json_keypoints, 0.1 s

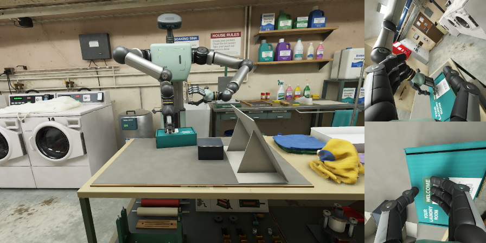R 528 -54 922, 17 0 -98, -98 -1 -17, 24, tips 0 -23 145, 23 19 145, 0 19 145, -23 18 145. L 366 98 1091, -8 -100 1, -53 4 -85, 78, tips 0 49 145, 23 -47 147, 0 -47 147, -23 -47 147. Base. Camera 1542 -80 1222, -97 10 -24, 11 99 -4
{"right": {"points": [507.5, -54.0, 1040.2, 550.1, -53.8, 925.9, 506.5, -54.0, 918.2], "thumb": [0.0, -23.1, 144.8], "index": [23.0, 18.6, 145.4], "middle": [0.0, 18.9, 145.3], "ring": [-23.0, 17.9, 145.5]}, "left": {"points": [375.1, 218.1, 1089.7, 339.6, 100.2, 1049.0, 391.5, 96.7, 1132.2], "thumb": [0.0, 48.5, 145.3], "index": [23.0, -47.0, 146.5], "middle": [0.0, -47.3, 147.1], "ring": [-23.0, -47.0, 146.6]}, "base": [0.0, 0.0, 0.000]}

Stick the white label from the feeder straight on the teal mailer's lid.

{"right": {"points": [484.4, -55.0, 1036.3, 531.4, -55.0, 923.1, 482.7, -55.2, 913.7], "thumb": [0.0, -23.3, 144.7], "index": [23.0, 24.1, 147.4], "middle": [0.0, 23.4, 147.3], "ring": [-23.0, 22.9, 147.3]}, "left": {"points": [374.4, 217.7, 1089.6, 338.8, 99.9, 1048.7, 391.0, 96.4, 1132.3], "thumb": [0.0, 49.0, 145.2], "index": [23.0, -47.4, 146.5], "middle": [0.0, -47.7, 147.1], "ring": [-23.0, -47.4, 146.6]}, "base": [0.1, 0.1, 0.000]}
